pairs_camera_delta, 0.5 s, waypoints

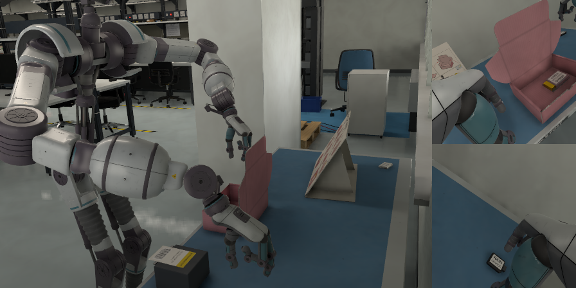R 86 305 1002, 5 95 30, 90 9 -42, 43, tips 21 14 153, 21 102 155, 9 54 93. L 89 47 1656, -8 99 15, -77 -15 62, 24, tips 22 -27 153, 22 -88 155, 9 -54 93. Base. Camera 714, -6 -95 -30

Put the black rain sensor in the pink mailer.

R: position x=+31 y=+57 z=-56 rotation rx=-0.6 ry=-0.5 rz=-0.5 grip=-1 thumb thumb_x=+0 thumb_y=+1 thumb_z=+0 index index_x=+0 index_y=+0 index_z=+0 middle middle_x=+0 middle_y=+1 middle_z=-1 | L: position x=+1 y=-1 z=+0 rotation rx=+0.0 ry=+0.3 rz=-0.1 grip=-1 thumb thumb_x=+0 thumb_y=+0 thumb_z=+0 index index_x=+0 index_y=+0 index_z=+0 middle middle_x=+0 middle_y=+1 middle_z=+1 | base forward=+0 left=+0 turn_left=+0.0
